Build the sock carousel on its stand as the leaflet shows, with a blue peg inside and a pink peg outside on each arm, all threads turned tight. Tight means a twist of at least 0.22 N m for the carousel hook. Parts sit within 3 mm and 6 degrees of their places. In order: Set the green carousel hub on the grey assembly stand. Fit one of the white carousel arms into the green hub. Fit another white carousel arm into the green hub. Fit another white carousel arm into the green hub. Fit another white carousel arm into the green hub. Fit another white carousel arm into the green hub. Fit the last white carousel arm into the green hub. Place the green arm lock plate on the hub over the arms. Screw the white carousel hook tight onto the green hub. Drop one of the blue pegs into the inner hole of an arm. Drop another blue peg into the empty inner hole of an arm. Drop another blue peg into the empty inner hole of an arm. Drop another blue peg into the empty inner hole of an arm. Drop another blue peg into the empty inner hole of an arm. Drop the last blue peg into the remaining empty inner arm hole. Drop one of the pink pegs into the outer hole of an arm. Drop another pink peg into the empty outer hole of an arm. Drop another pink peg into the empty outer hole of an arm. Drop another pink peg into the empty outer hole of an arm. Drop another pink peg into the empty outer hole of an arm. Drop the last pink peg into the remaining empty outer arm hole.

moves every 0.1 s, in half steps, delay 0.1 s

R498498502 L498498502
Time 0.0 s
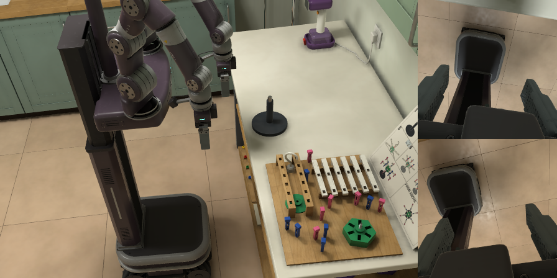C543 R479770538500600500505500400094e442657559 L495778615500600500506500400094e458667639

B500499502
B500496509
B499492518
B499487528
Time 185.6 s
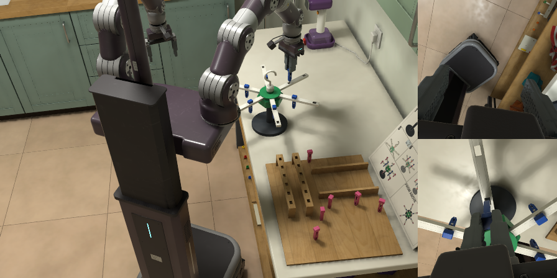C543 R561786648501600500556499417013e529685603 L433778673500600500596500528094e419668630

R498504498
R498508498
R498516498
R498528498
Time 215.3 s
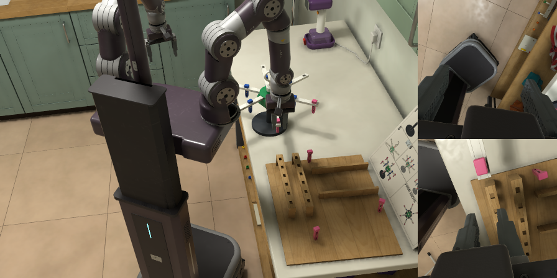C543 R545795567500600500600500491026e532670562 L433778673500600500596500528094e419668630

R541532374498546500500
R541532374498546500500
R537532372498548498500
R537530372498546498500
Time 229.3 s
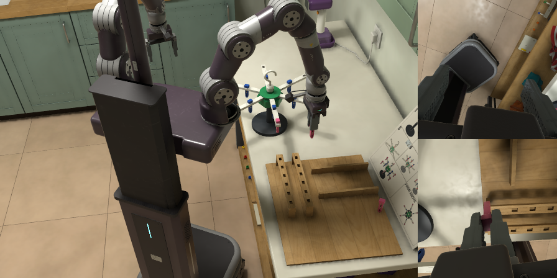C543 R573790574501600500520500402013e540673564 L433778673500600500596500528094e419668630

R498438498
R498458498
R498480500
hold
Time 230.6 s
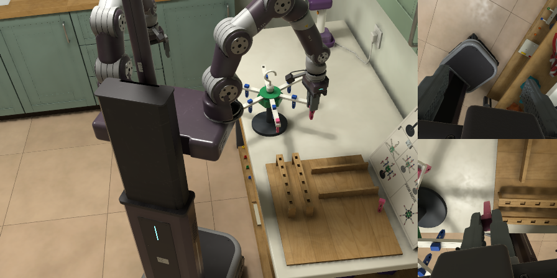C543 R573783589500600500533500406013e537668575 L422778668500600500591500541094e412668623

B498486563
B499488554
B499491539
B499495521
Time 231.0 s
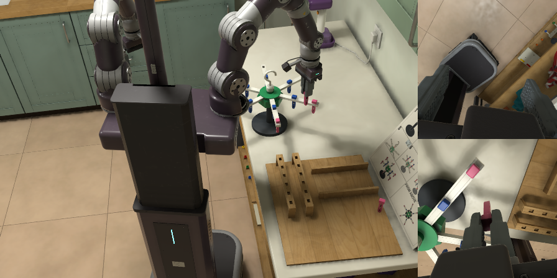C543 R570783609500600500549500413013e537668587 L408778660500600500583500556094e406668614

hold
hold
R496494498 B500500500
R498480500
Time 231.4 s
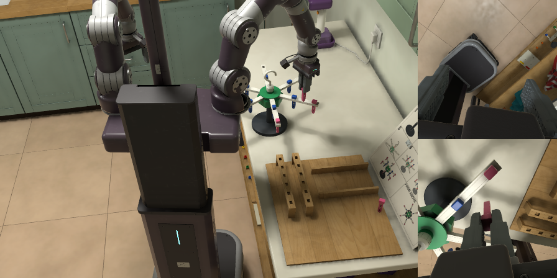C543 R570783611500600500551500414013e537668588 L406778659500600500581500558094e406668614

R502468508
R506470538500498500500
R512480573
R516496599500496500500
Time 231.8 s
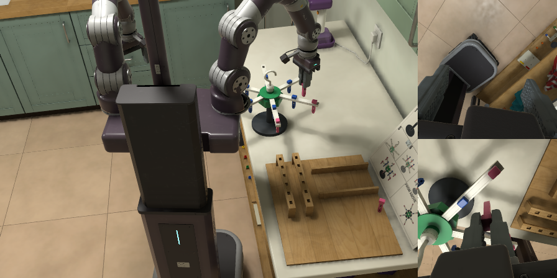C543 R571777619500600500551500414013e535667591 L406778659500600500581500558094e406668614

R518508613
R517514619502496500500
R519516617502496500500
R518518607504496500500
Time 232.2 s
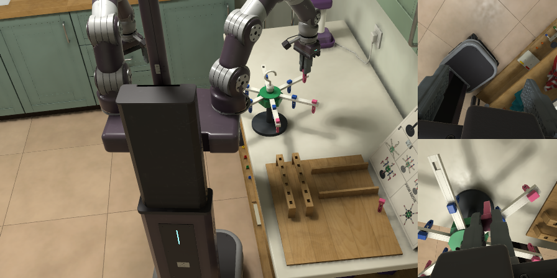C543 R574779641500600499554499416013e539677605 L406778659500600500581500558094e406668614

R515522591504496498500
R508526563
R504528534
R501518514
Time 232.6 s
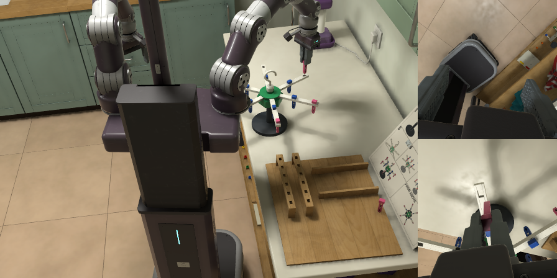C543 R577785658500600500555500417013e542687614 L406778659500600500581500558094e406668613

hold
hold
hold
R498502498498500500500
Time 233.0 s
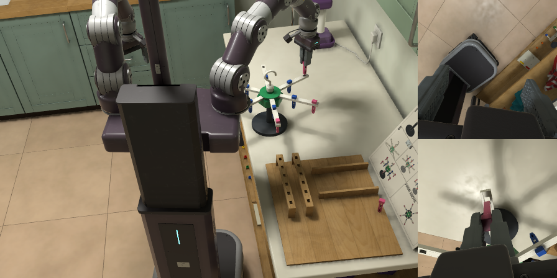C543 R577786659501600501555500417013e542687614 L406778659500600500581500558094e406668614

R498506498
R500510498
R500516498
R498528498
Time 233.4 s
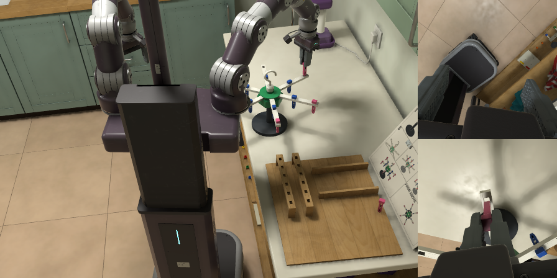C543 R577788659500600499555499417013e542689615 L406778659500600500581500558094e406668614

R496538498
R498542498
R498538498
R498530498
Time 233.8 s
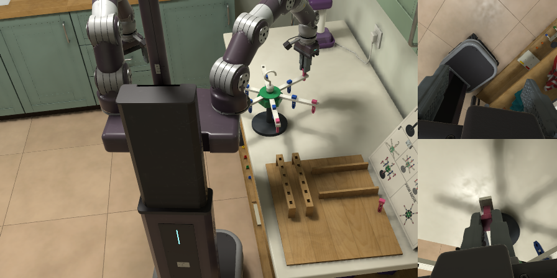C543 R577797659500600499555499417013e544695618 L406778659500600500581500558094e406668614

R498518498
R498508498
hold
hold
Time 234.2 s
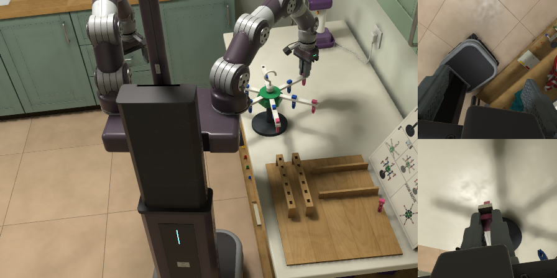C543 R577801659500600500555499417013e545696618 L406778659500600500581500558094e406668614

hold
R498498498500500500513
hold
hold
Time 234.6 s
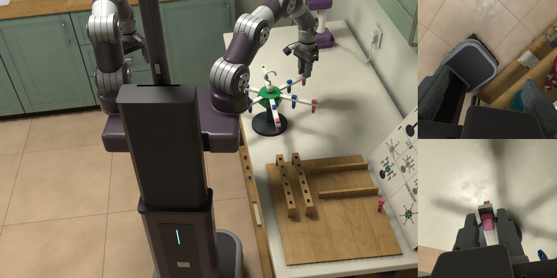C543 R577801659500600499555499417026e545697618 L406778659500600500581500558094e406668614

hold
R498486498
R498464498
R506454472500506500500
R518462427500516500500
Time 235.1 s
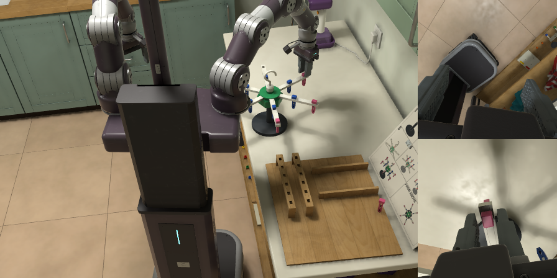C543 R577796658501600500555499417026e544692616 L406778659500600500581500558094e406668614

R530474392500524500500
R537484374500526500500
R538492368498528500500
R538496368498528502500
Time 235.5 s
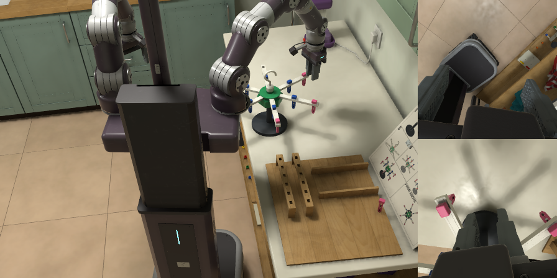C543 R584792636501600500540500409026e548683602 L406778659500600500581500558094e406668614

R538500368498528502500
R538504366498528500500
R538512366498528500500
R538522368498528500500
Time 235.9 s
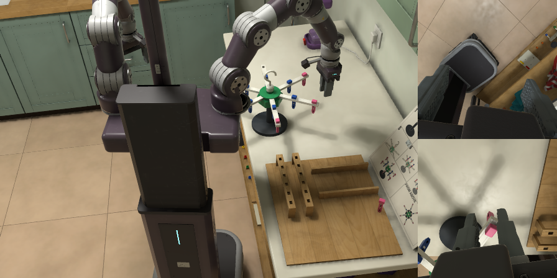C543 R593792609500600500521500402026e554681587 L406778659500600500581500558094e406668614

R535532370498528500500
R537534372498528498500
R537532370498526498500
R535532370498526498500
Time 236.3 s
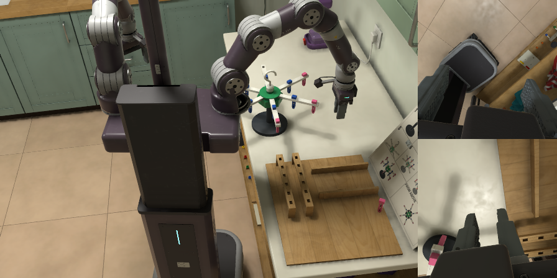C543 R601799582500600501501501400026e562685572 L406778659500600500581500558094e406668614

R535532370498528500500
R537532370498528500500
R539534370498528498500
R537534370496526498500
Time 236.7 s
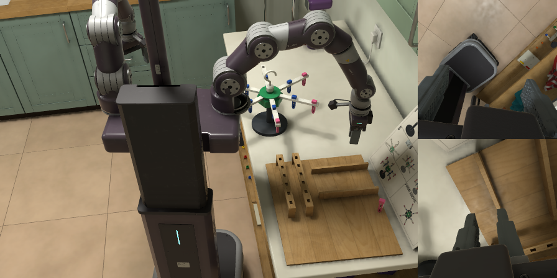C543 R609806556499600501482501402026e568694556 L406778659500600500581500558094e406668614

R537534370496526498500
R537534372498528498500
R535536376498528498500
R533540386498524498500
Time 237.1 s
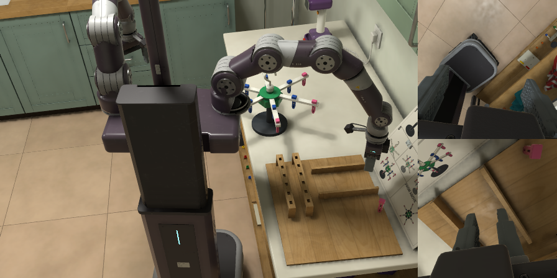C543 R617813529500600500463500407026e571707541 L406778659500600500581500558094e406668614

R527538405498520498500
R518532433498514498500
R510522463498508498500
R503510484
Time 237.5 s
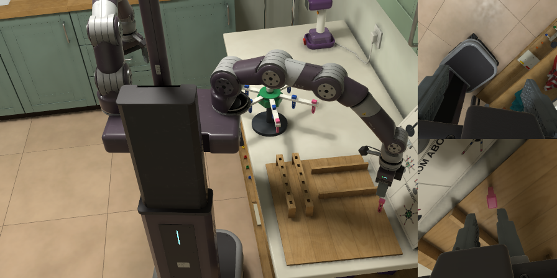C543 R622821512500600500451500413026e572720532 L406777659500600500581500558094e406668614

hold
R498498500498500500500
hold
hold
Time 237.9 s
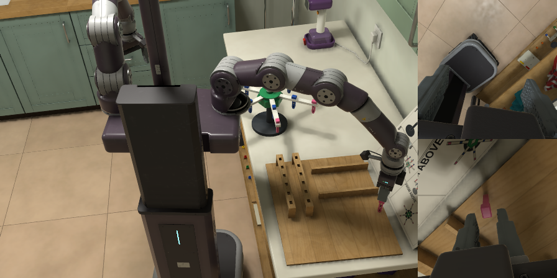C543 R623821511500600499451499413026e572721532 L406778659500600500581500558094e406668614

R500514500
R500530502500498500500
R500536502
R500530502
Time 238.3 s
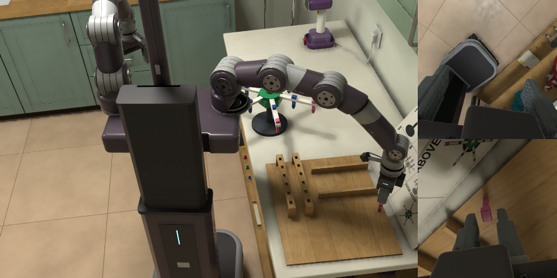C543 R623826511499600499451499413026e573726532 L406778659500600500581500558094e406668614

R498516500500500498500
R498504500
hold
R498498502500500500474
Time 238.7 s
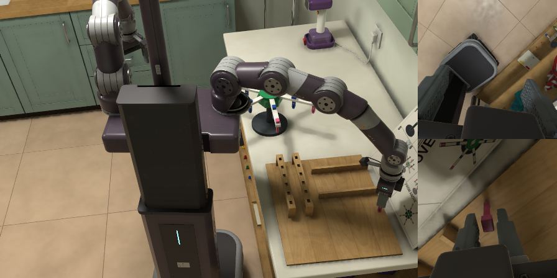C543 R623829511500600500451500413026e573728532 L406778659500600500581500558094e406668614

hold
R498498500
hold
hold
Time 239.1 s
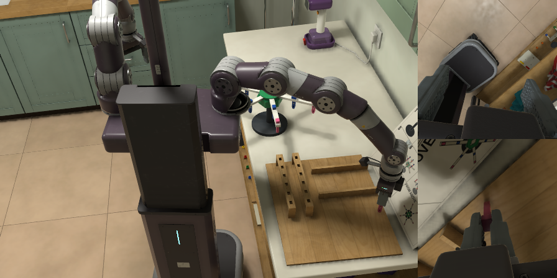C543 R623829511500600500451500413013e573728532 L406778659500600500581500558094e406668614

hold
R496478504500498500500
R493458514500496500500
R478444541500486500500
R460444572500474500500
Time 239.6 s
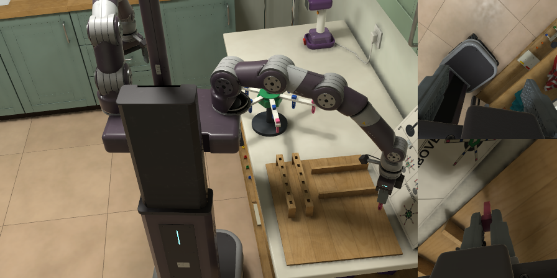C543 R622824513501600499453500412013e572719534 L406777659500600500581500558094e406668614

R449440595500466502500
R444442607502462502500
R440446611502460502500
R440452611502458502500
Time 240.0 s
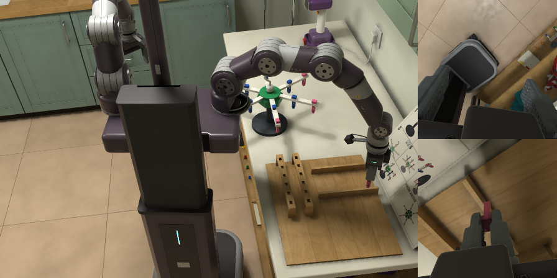C543 R611811536501600499480499402013e568698546 L406778659500600500581500558094e406668614

R440452613502458502500
R440454613502458502500
R440454613502458502500
R440454613502458502500
